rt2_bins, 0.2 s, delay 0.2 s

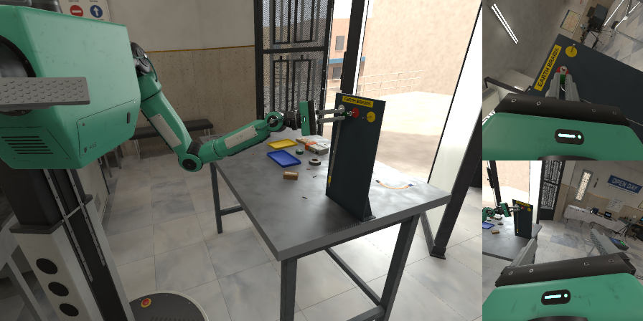R 398 -410 541, 86 51 -7, 49 -76 44, 110. L 747 232 343, 95 -27 17, 10 -23 -97, 11. Base. Camera 526 -549 535, -12 91 -40, 99 10 -5

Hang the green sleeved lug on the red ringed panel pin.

0 128 128 128 128 128 128 0 130 129 128 128 128 128 255 128 128 128
